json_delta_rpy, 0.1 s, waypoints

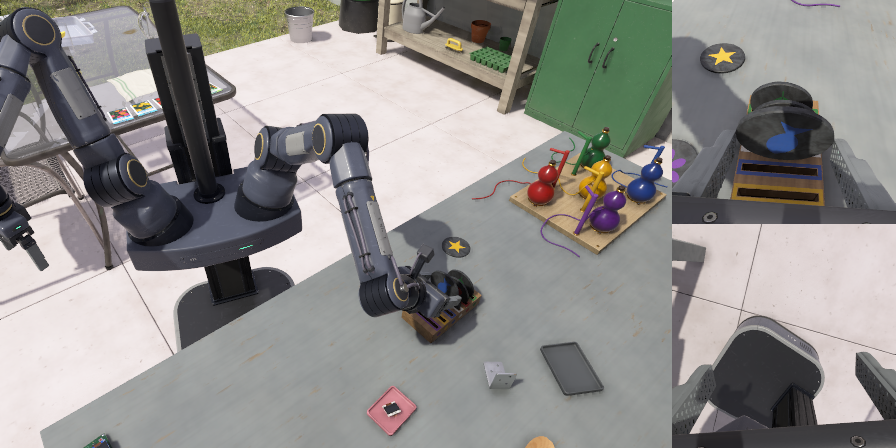R 171 -415 934, 0 0 -100, -77 -64 0, 110. L 542 425 901, -28 77 -57, 94 34 0, 74. Base. Camera 1042 9 1663, -69 24 -68, 33 94 0

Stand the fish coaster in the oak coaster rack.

{"right": {"position": {"x": 0.1, "y": 0.3, "z": -0.3}}, "left": {"position": {"x": 0.1, "y": 0.2, "z": -15.9}, "rotation": {"roll": -0.1, "pitch": 0.1, "yaw": 0.0}, "grip": 0.59}}
